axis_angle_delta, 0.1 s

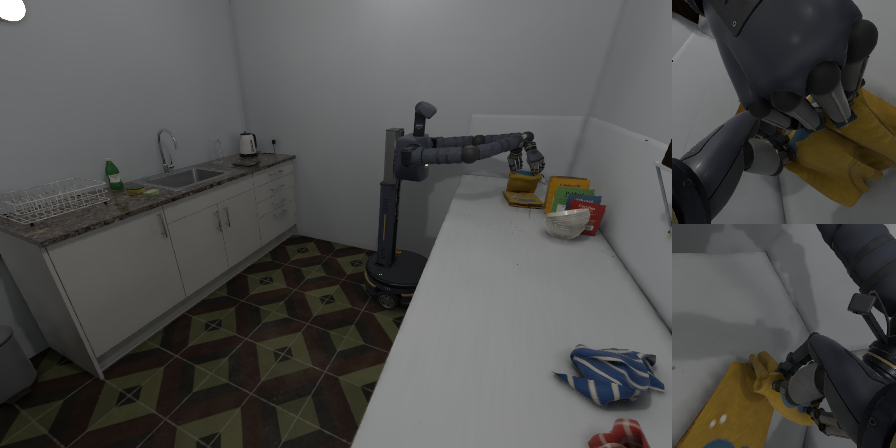R 618 109 1052, 29 7 -95, -24 97 0, 2, tips 16 32 124, 21 49 125, 4 49 127, -12 44 121, -28 49 110. L 728 132 1051, 35 8 -93, -23 97 0, 0, tips 21 -40 124, 22 -56 127, 7 -51 126, -12 -47 122, -27 -49 110. Base. Camera 604 -1993 1525, -46 79 -41, 86 50 -1

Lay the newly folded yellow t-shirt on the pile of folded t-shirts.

right position: 0.1 -1.0 -1.1; rotation: -0.58 0.72 0.38 0.1; gripper: 0.0; thumb: 0.4 3.9 -2.0; index: -0.3 -2.3 -1.3; middle: 0.1 -1.3 -0.8; ring: 0.1 -0.2 -0.1; little: 0.0 0.0 0.0
left position: 0.3 -1.0 -1.1; rotation: 0.24 -0.97 0.07 0.3; gripper: 0.0; thumb: 0.0 -3.7 -2.1; index: -0.3 2.6 -1.3; middle: -0.1 1.2 -0.7; ring: 0.0 0.0 0.0; little: 0.0 0.0 0.0
base: 0.0 0.0 0.0
